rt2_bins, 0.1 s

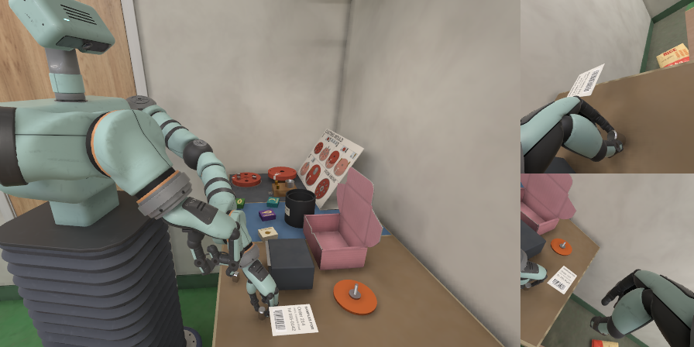R 477 -328 263, 0 0 -100, 100 1 0, 11, tips 12 23 104, 13 56 105, 5 37 62. L 526 -189 25, 0 0 -100, -89 45 0, 5, tips 13 -27 105, 13 -52 105, 5 -37 61. Base. Camera 565 -588 509, -10 93 -36, 99 11 0

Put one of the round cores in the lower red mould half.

0 128 128 128 128 128 128 219 128 128 128 128 128 128 128 128 128 128 129 135 128 128 128 255 128 128 128 128 128 128 128 128 127 128 128 128
